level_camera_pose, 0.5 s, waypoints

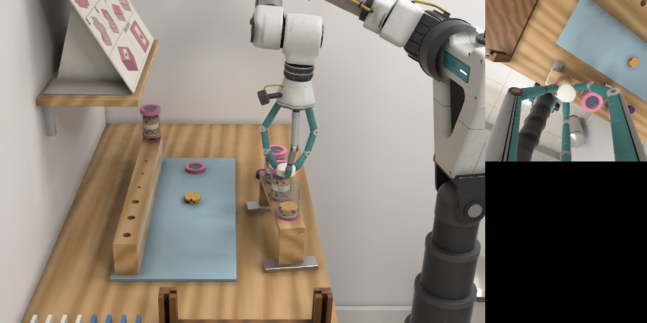R 103 646 1314, -7 100 0, -4 0 100, 37, tips 0 -25 199, 22 12 199, -21 12 199. Base. Camera 868, 1 43 90, 100 -1 0
R526661579493600500496500600037t500500500i500500500m500500500 B500500500

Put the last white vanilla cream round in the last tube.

R529665578494600500496500600022t500502499i498499499m502498500
